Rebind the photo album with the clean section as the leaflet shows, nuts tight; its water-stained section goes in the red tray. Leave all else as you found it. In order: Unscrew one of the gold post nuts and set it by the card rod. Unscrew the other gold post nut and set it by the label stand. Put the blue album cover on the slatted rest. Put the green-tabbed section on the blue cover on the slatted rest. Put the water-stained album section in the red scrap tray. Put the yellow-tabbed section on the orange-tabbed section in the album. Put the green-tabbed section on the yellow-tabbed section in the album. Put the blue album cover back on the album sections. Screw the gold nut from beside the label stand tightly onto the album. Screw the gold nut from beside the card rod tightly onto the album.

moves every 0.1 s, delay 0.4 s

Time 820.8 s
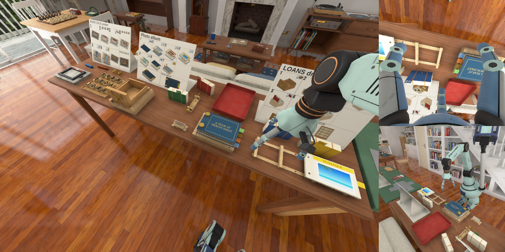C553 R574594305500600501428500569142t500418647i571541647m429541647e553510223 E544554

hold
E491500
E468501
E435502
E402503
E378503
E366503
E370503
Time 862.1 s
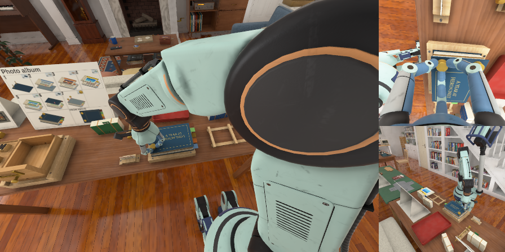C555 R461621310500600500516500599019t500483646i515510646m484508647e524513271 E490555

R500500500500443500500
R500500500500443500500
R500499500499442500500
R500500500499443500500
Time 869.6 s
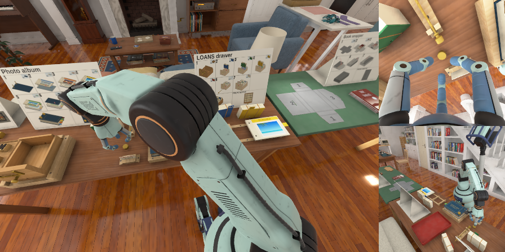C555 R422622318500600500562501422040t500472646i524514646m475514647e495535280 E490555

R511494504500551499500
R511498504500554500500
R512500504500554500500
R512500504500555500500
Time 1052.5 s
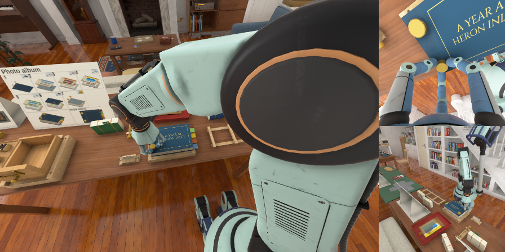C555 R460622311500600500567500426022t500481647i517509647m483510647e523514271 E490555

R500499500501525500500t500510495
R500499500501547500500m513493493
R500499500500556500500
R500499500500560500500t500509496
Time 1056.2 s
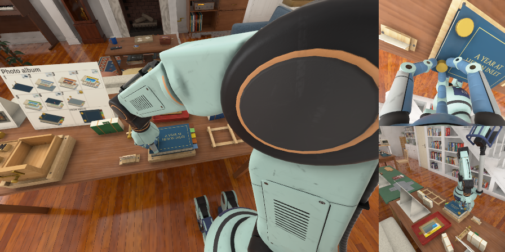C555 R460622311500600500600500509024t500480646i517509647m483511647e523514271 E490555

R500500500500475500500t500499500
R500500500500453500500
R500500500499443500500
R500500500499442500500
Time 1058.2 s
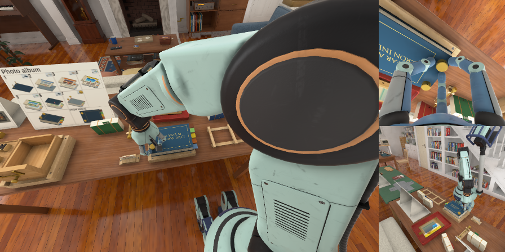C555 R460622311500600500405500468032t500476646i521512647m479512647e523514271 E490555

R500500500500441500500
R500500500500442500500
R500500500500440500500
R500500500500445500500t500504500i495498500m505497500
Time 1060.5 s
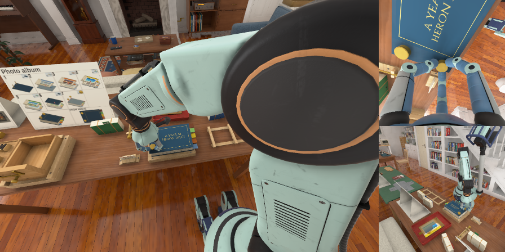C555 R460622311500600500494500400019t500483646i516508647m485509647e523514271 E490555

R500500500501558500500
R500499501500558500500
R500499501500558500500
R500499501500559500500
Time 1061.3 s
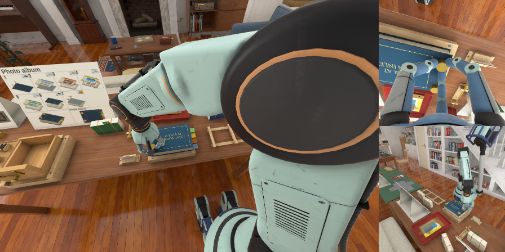C555 R460622311500600500402500522019t500483646i516508647m485509647e523514271 E490555

R500499500500557500500
R500499501500558500500
R500499501501558500500
R500499500501558500500
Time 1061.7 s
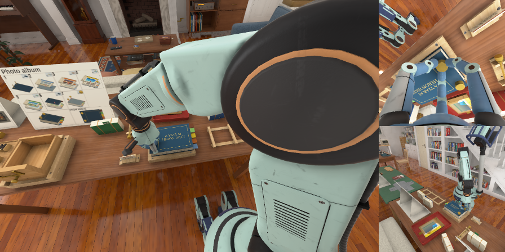C555 R460622311500600500455500589019t500483646i515508647m485508647e523514271 E490555

R500499500500557500500
R500499500500558500500
R500499500501559500500
R500499500501557500500i481495491m517489490
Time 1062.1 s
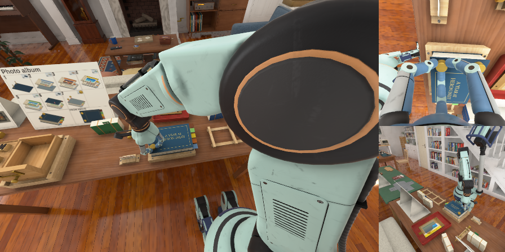C555 R460622311500600500540500592019t500482646i515508646m484508647e523514271 E490555

R500499500500555500500
R500500500500535500500
Ri480498491m514483490
R500499500500502499500i480499491m513481490
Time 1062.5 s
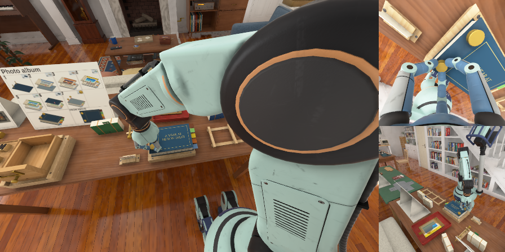C555 R460622311500600500595500530019t500483646i515507647m485509647e523514271 E490555

hold
Ri479500491m513481490
Rt500509496i487496494m512489493
R500500499t500503499i495500498m504495498
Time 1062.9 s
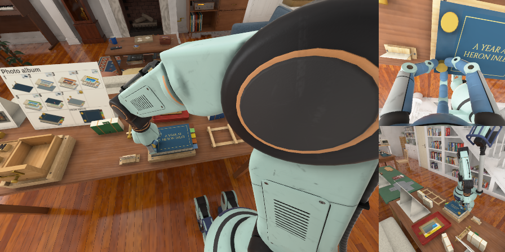C555 R460622311500600500598501479019t500483646i516506647m487513647e523514271 E490555

Rt500499500i501500500m499501500
Rt500497500i503502500m497501500
Rt500495500i504503500m495502500
Rt500489500i509507499m489503499
R500500500t500492500m492502499
Rt500496500i505504500
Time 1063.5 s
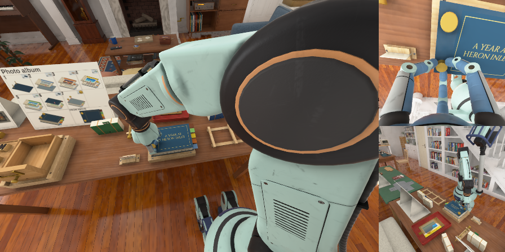C555 R460622311500600500598500478022t500481646i517507647m485513647e523514271 E490555

Rm498500500
Rm500499500
Ri499500500
hold
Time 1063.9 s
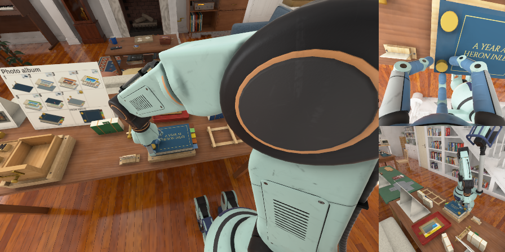C555 R460622311500600500598500478040t500472646i524513646m476515646e523514271 E490555

hold
hold
hold
R500501500
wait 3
R500488500
R500475500
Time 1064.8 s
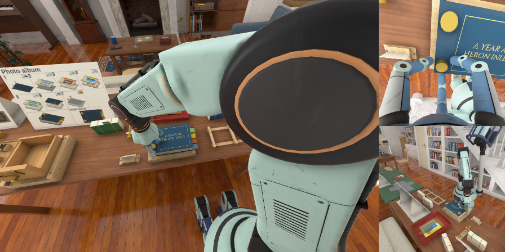C555 R460622311500600500598500478040t500472646i524514646m476514646e523514271 E490555

R502468500
R506467499500498500500t500493500i505503500m494503500
R516469499500494500500t500483500i515509500m485508500
R527472498499489500500
R539477498499485500500m490506500
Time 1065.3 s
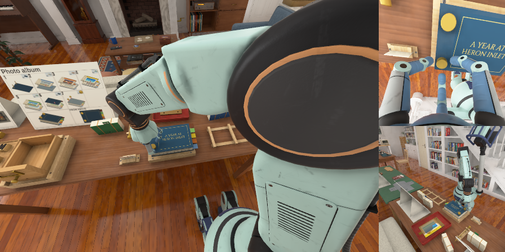C555 R460617311500600500598500478040t500472646i524514646m476514646e525513270 E490555

R547482497500482500500
R551484497500481500500
R550485497500481499500
R550485497500481499500
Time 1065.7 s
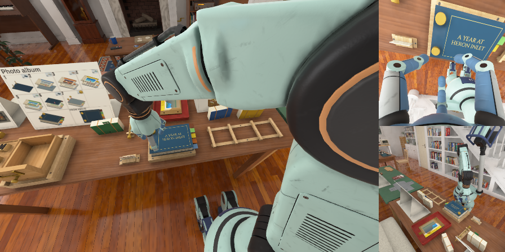C555 R467603310500600500599500487065t500459646i535520647m465520647e534508264 E490555

R547486497499482499500
R538489498499485499500
R527492499500489499500
R515496499500494499500
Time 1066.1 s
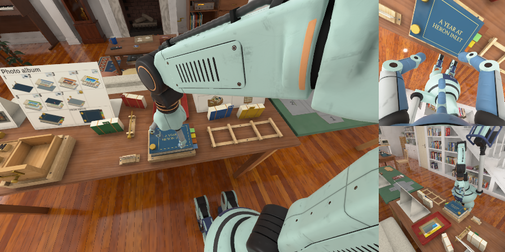C555 R488596309499600501599501515074t500455646i539522646m461522647e549503254 E490555

hold
hold
hold
hold
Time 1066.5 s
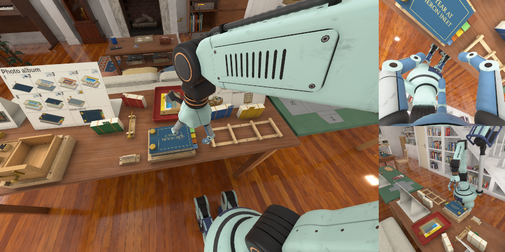C555 R505591308499600500593501537074t500455646i539522646m461522647e557502243 E490555

hold
hold
hold
hold
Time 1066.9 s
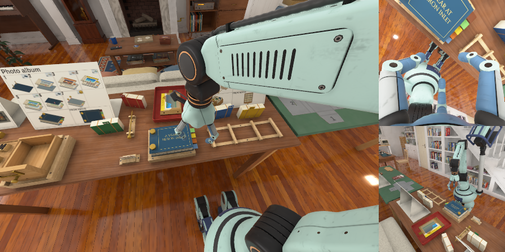C555 R506591308500600500593500538074t500455646i539522646m461522647e557502242 E490555

hold
hold
hold
hold
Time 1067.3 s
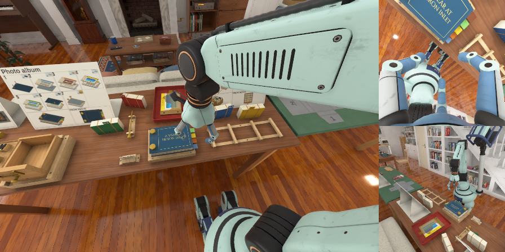C555 R506591308500600500593500538074t500455646i539522646m461522647e557502243 E490555

hold
hold
hold
hold
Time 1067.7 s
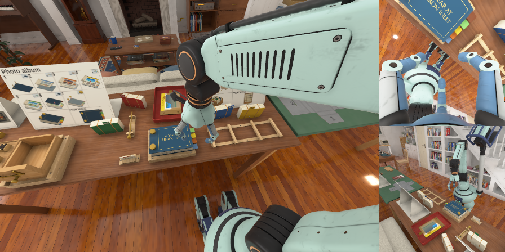C555 R506591308500600500593500538074t500455646i539522646m461522647e557502243 E490555

done
